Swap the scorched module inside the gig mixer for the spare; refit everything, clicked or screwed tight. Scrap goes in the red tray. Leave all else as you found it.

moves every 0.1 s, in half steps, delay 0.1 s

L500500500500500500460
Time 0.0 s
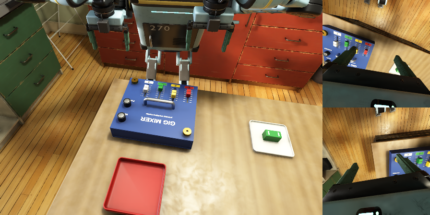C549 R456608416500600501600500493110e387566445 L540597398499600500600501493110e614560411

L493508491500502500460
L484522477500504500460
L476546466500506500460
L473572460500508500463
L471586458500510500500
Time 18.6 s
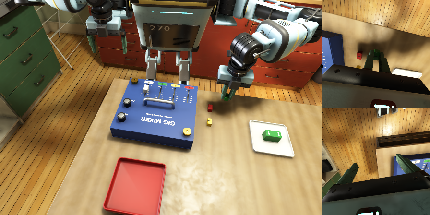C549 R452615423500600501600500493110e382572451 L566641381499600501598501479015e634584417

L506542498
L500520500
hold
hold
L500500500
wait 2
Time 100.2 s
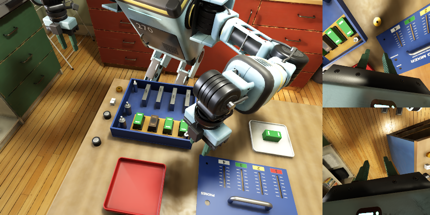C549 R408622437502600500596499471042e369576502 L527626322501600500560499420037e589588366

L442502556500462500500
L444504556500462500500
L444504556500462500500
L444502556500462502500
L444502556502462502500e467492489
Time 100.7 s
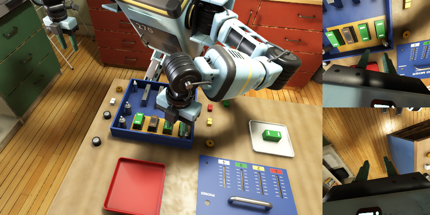C549 R408622437502600500596499471042e369576502 L512627338501600499584499445037e583589363

L444502554502462500500
L446502551500464500500
L455504544500472500500
L469500529500480500500
L484500514500490500500
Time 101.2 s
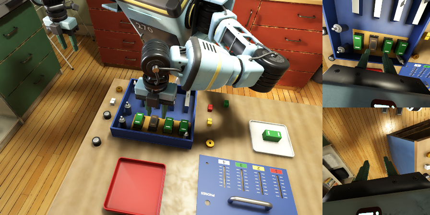C549 R408622437502600500596499471042e369576502 L496628353501600500597499477037e571588359

L495500506500496500500
hold
hold
hold
L502518498502500502500
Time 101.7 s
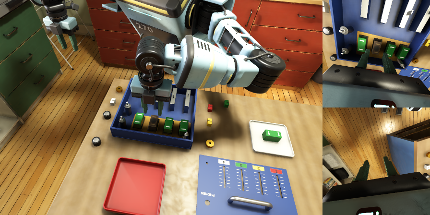C549 R408622437502600500596499471042e369576502 L495628354501600500598499480037e570588359

L502536498502500504500
L502546498
L500548500
L500546500
L500538500
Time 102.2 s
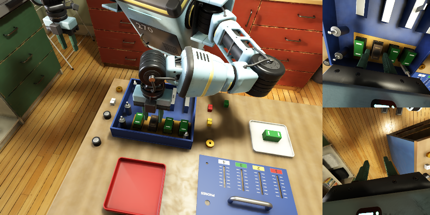C549 R408622437502600500596499471042e369576502 L496638354499600501598501480037e572592360

L500522500
hold
L500500500
hold
L500500500500500500463
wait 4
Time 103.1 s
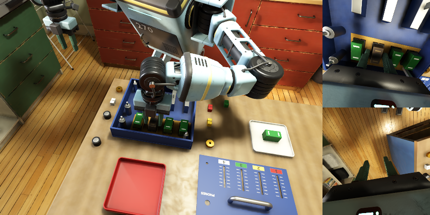C549 R408622437502600500596499471042e369576502 L496642354499600501598501480030e573594360

hold
hold
L498492500
L498484500
L498478500
L500484500
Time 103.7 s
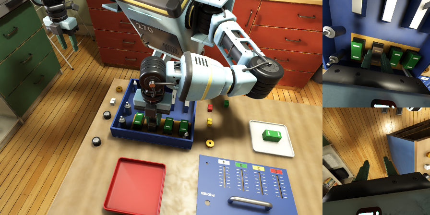C549 R408622437502600500596499471042e369576502 L496640354499600501598501480025e573594360

L500490500
hold
hold
hold
L500478500e500484500
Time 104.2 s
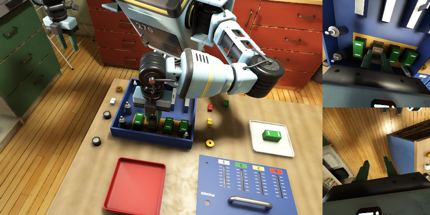C549 R408622437502600500596499471042e369576502 L496638354499600501598501480025e572593360

L500456500
L500440500
L500436498
L499436486
L497444470
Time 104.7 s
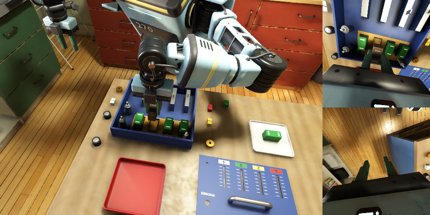C549 R408622437502600500596499471042e369576502 L496623353499600501598501480025e571586359

L492468441
L489492416
L486514404e470496495
L486526400
L486532402
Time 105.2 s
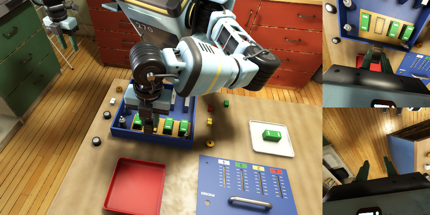C549 R408622437502600500596499471042e369576502 L493621334500600502598501480025e565585358

L486538404
L488542406
L487542412498500502500
L491536431
L495528453
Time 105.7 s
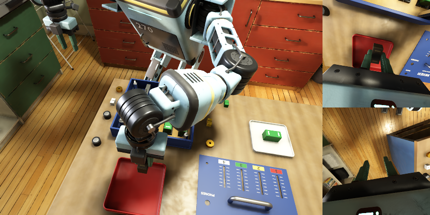C549 R408622437501600500596499471042e369576502 L490632308499600501598501480025e548588357

L497514476
hold
L500500498500500500500
hold
hold
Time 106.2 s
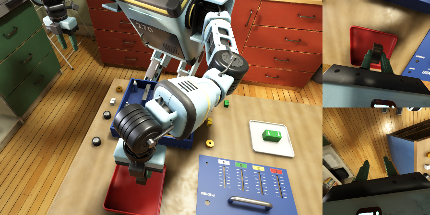C549 R408622437502600500596499471042e369576502 L489633305499600501598501480025e546588357

hold
L498516500
L498532500
L498538500
L500536500
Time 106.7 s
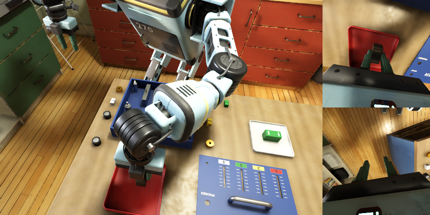C549 R408622437502600500596499471042e369576502 L489639305499600501598501480025e545591357

L500532500
L500528500
L500514500
Le502494498
hold
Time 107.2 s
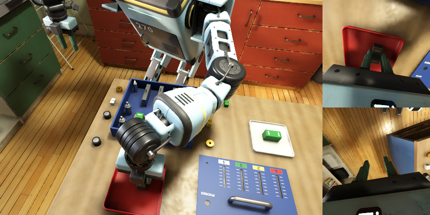C549 R408622437502600500596499471042e369576502 L489644305499600501598501480025e546593358

hold
L500504500500500500517
hold
hold
hold
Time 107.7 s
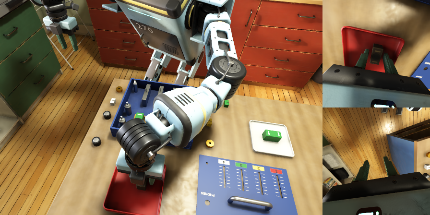C549 R408622437502600500596499471042e369576502 L489645305499600501598501480042e546593357

L500494500
L500478500
L504460500500498500500
L517456506500490500500
L539462512500482500500
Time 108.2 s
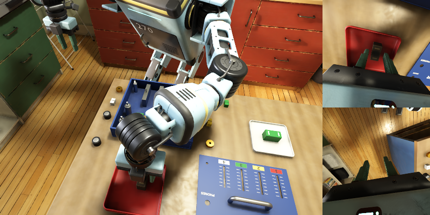C549 R408622437502600500596499471042e369576502 L490639305499600501598501481042e546591357

L564474521500472498500
L582484527500466498500
L589492531500464500500
L591496532502464500500e599500518
L591498532502464500500e594496524
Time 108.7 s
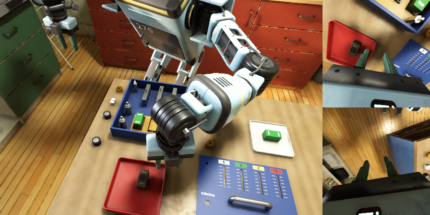C549 R408622437502600500596498471042e369576502 L512634313499600500599501513042e572590360

L589500529500464500500
L591504532502464498500
L591502532502464498500
L589502529500464500500
L589504529500464500500
